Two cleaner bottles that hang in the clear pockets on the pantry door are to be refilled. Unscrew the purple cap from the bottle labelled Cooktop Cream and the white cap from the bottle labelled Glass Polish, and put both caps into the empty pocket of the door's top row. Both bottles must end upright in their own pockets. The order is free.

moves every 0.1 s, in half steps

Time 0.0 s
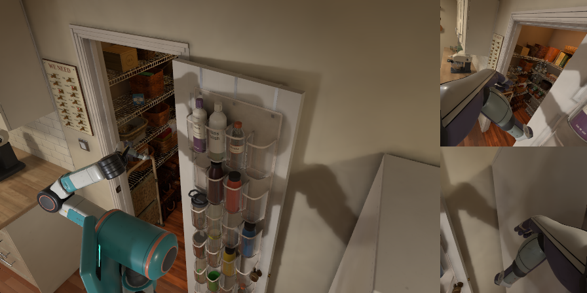C534 R573746368503565576591467524093t515490622i521603619m504605623r487605619l472601598e507790303 L422671496554551567573511433093t515510622i521397619m504395623r487394619l472398598e349699455

hold
R500494500e498490487 L500494500
R500480500e495468471 L500480500e499482498
R499464498e494448461 L499464498e498466496
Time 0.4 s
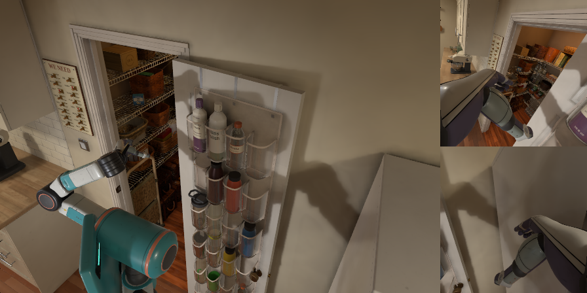C534 R574742368503565576591468525093t515490622i521603619m504605623r487605619l472601598e507786300 L422668496554551567573511433093t515510622i521397619m504395623r487394619l472398598e349697455

R499454498e496436460 L497454499e500456496
R498450501e498434465 L497450499e501454497
R498454501e496440470 L500454500e501456497
R500460500e495446476 L501460502e499460498
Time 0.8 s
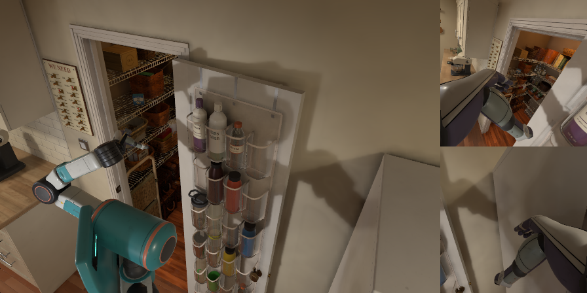C534 R573732368503565576591468525093t515490622i521603619m504605623r487605619l472601598e506772293 L422658496554551567573511433093t515510622i521397619m504395623r487394619l472398598e349687454

R500466500e492446475 L500466500e498464501
R500474500e487450473 L499476498e496470502
Re489470479
L498498501
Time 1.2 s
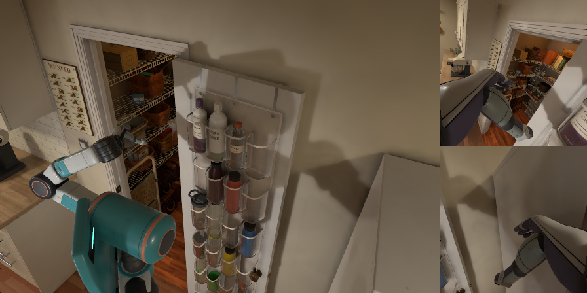C534 R573728368503565576591468525093t515490622i521603619m504605623r487605619l472601598e504762287 L422654496554551567573511433093t515510622i521397619m504395623r487394619l472398598e349681454

hold
R500498500
hold
hold
Lr500503501
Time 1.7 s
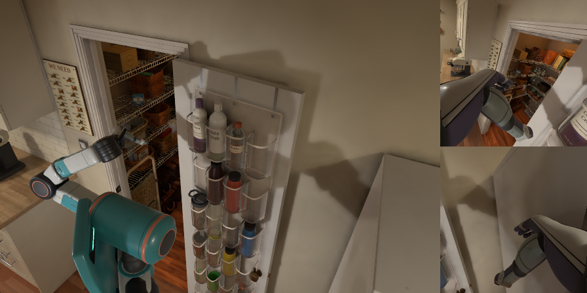C534 R573728368503565576591468524093t515490622i521603619m504605623r487605619l472601598e504762287 L422654496554551567573511433093t515510622i521397619m504395623r487394619l472398598e349681454

Li501500500m501500500r500522503l501510505
Li502500500m502500500r501550493l503534506
Li502500500r503565467l507558491
Lr503548460l508554473
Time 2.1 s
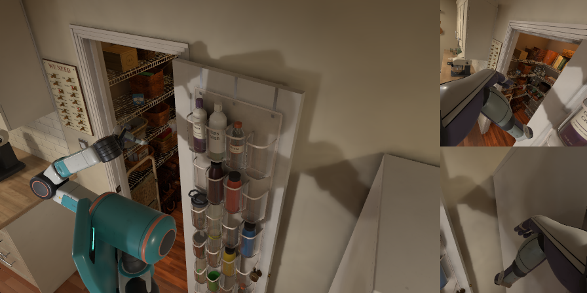C534 R573728368503565576591468524093t515490622i521603619m504605623r487605619l472601598e504762287 L422654496554551567573511433093t515510622i523397619m506395623r488445613l476433605e349681454

Lr502521469l506535468
Lr501506485
L500500500r501503493l502502492
R495494507501498502500 L498498501501502497500t500497500i500502501m500502500l501501496
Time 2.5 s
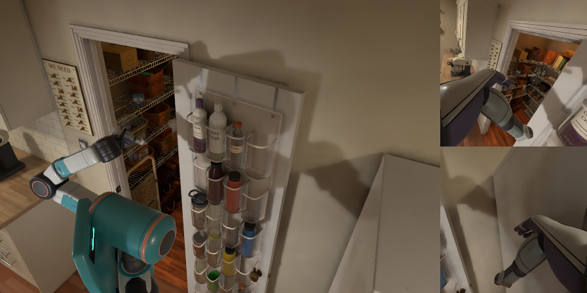C534 R573728368503565576591468524093t515490622i521603619m504605623r487605619l472601598e504762287 L422654496554551567573511433093t515510622i523397619m506395623r491468581l481467573e349681454

R482482527504492507500 L493494504507506492500t500494500i500505502m500506500e499530530
R470468548508486512500 L487488506514512484500t500491500i500508502m500509500e496554542
R463458565511482517500 L486486512516516479500t500490500i500509503m500511500r500500499
R456454573512478519500 L484486513518518478500t500489500i500509502m500511500
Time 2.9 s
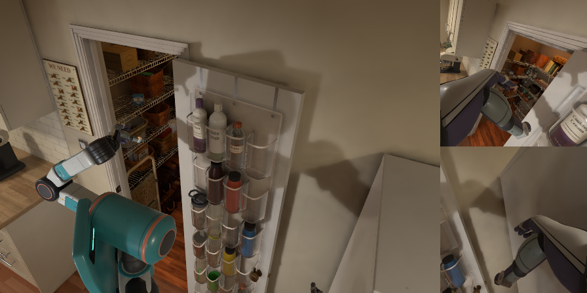C534 R567722378490560579591474532093t515490622i521603619m504605623r487605619l472601598e510760292 L420651497564539566568509428082t515501622i523405621m506404623r491469578l481468571e348691461

R455454572513478521500 L485484510520518477500t500489500i500508502m500511500
R455454572514478520500 L484484508521518474500t500497500i500508501m500505500
R456452573514478520500 L485484510521518474500t500499500m501504500
R455454576513478521500 L485484514520518477500t499500500
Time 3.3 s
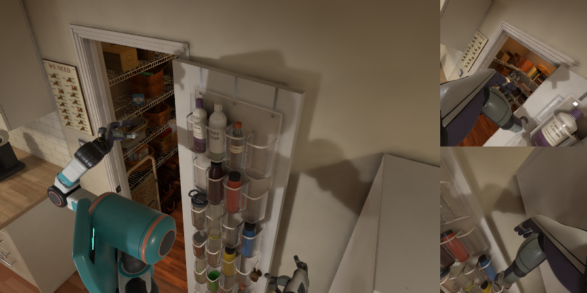C534 R556711394467549581588484545093t515490622i521603619m504605623r487605619l472601598e520757303 L417647499579515560559509420064t515493622i523415623m506413623r491469578l481468571e350708471

R457454575512478519500 L487484513520518477500t500498500
R456454573513478518500 L487484511519518475500t500500499i500499500m500501500
R456454573514478520500 L487484511519518475500t500493499i500503500m500504499r500501498l501500499
R456454573513478521500 L488484513520518477500t500498500i501500500m499500500r500500499l501499500
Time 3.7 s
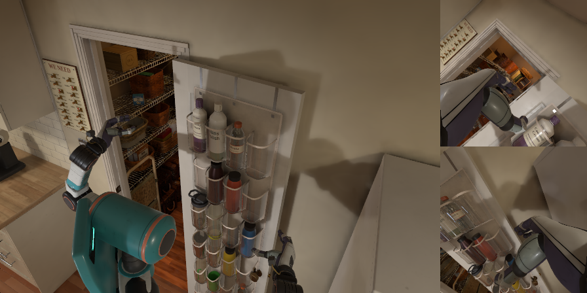C534 R546701411447535577581492559093t515490622i521603619m504605623r487605619l472602598e528755318 L415642501587491548549512414060t515491622i523415623m507416623r491469578l481468571e357723480

R454454574512478519500 L489484514520518477500t500496500i500501500m500502500l501500500
R453454577513478518500e513494585 L489484514519518475500t500502501i500498500m500498501r500500501
R455456576514478520500 L489484514519518475500i500499500m500499500
R454456574513480521500 L490484516520518477500t500502500m500498500
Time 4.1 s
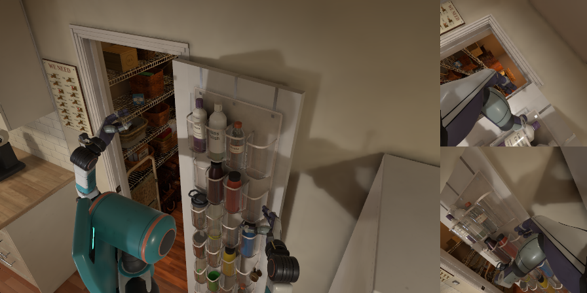C534 R535690428430519569570497572093t515490622i521603619m504605623r487605619l472602598e531752337 L413638504589469533539517410059t515489622i524415623m506416623r491469578l482468571e365736485

R454456574513480521500e509480563 L492482515520518477500l500499500
R456458569513480518500e514468538 L494482514521518476500
R465466555510484515500e513466522 L494482514521518476500
R477476538507490510500e510474515 L496482515520518477500
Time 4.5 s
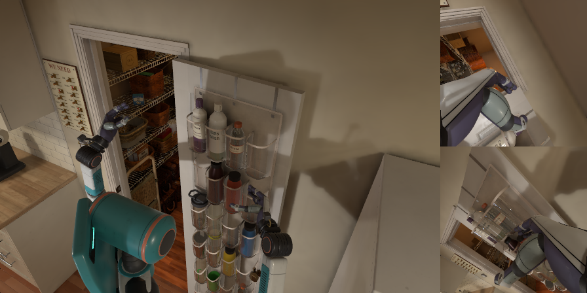C534 R525680443419503559559500581093t515490622i521603619m504605623r487605619l472602598e534746347 L411633507585449513530526408060t515490622i524415623m506415623r491469579l481467570e372746488

R488488517504496504500 L499482516520520477500
L500480518520520477500
R501498497 L503480519520520477500e521516505
R501498497500500500500 L506480521520518477500e509510500
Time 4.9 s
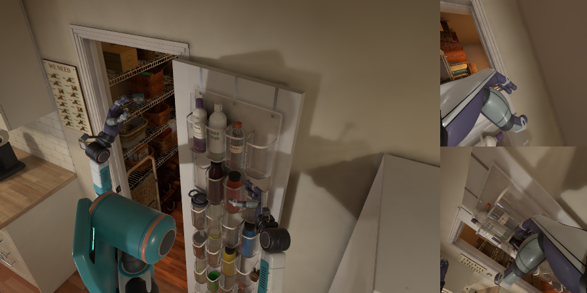C534 R524679445418500557557500582093t515490622i521603619m504605623r487605619l472602598e534745348 L411628510575434492521536409060t515490622i524415623m506415623r491469579l481467570e378751490

L510478524520518477500e500500500
L521478530519520479500e504490509
L546480538515518486500
L567484540506512495500
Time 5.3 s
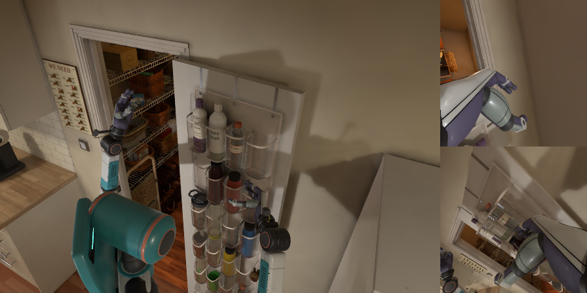C534 R523679445418500557557500582093t515490622i521603619m504605623r487605619l472602598e534745348 L416623517562427472514546412060t515490622i524415623m506415623r491469579l481467570e380749492

L577494533494500510500e521478528
R500500500 L574504523484490521500e515482521
L563508513479486526500e504480513
L551510508479484524500e492474506
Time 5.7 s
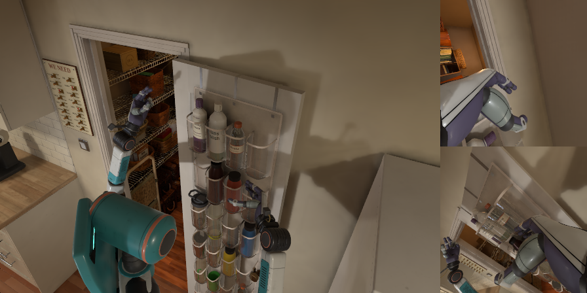C534 R524679445418500557557500582093t515490622i521603619m504605623r487605619l472602598e534745348 L432624523570432479513541409060t515490622i524415623m506415623r491469579l481467570e383744497

L547512505479484524500
L546512506479484526500
L547512504479484526500
L544512503477484525500
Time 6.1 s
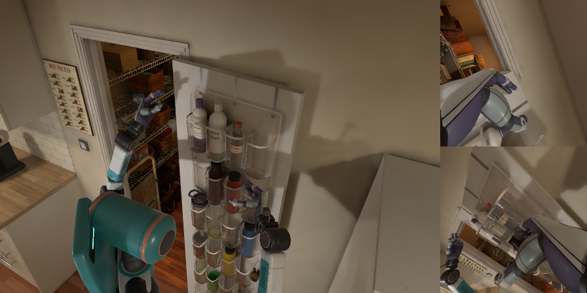C534 R524679445418500557557500582093t515490622i521603619m504605623r487605619l472602598e534745348 L444627525585447501518527405060t515490622i524415623m506415623r491469579l481467570e382737499

L541510502477484525500
L541510502479484526500
L541512502479484524500
L541512502479484524500
